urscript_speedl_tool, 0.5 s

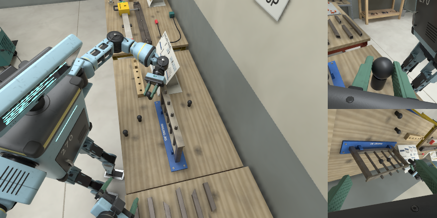R -146 707 130, 13 65 75, -77 -42 49, 110. L -81 793 648, -37 31 -88, -90 12 43, 32. Base. Camera 1088, 0 82 57, 100 0 0

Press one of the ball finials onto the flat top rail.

speedl(in_tool([0.000, 0.000, 0.000, 0.00, 0.00, 0.00]), a=5) # right
rq_move(0) # right
speedl(in_tool([0.033, -0.127, -0.148, 0.19, 0.22, -0.25]), a=5) # left
rq_move(255) # left
set_base([0.000, 0.000, 0.000])
